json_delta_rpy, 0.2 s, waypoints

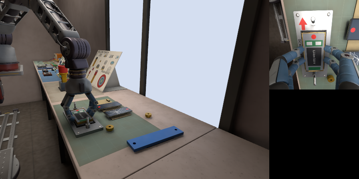R 526 -651 31, 0 -1 -100, 100 -1 0, 53, tips 18 -34 146, 18 35 146, -18 34 146, -18 -34 146. Base. Camera 377 -1211 290, 57 78 -27, 81 -59 3

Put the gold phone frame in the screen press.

{"arm": {"position": {"x": 0.1, "y": -0.1, "z": -4.2}, "grip": 0.30, "thumb": {"thumb_x": 0.0, "thumb_y": 11.9, "thumb_z": -2.2}, "index": {"index_x": 0.0, "index_y": -17.6, "index_z": -3.6}, "middle": {"middle_x": 0.0, "middle_y": -17.6, "middle_z": -3.6}, "ring": {"ring_x": 0.0, "ring_y": 16.8, "ring_z": -3.5}}}
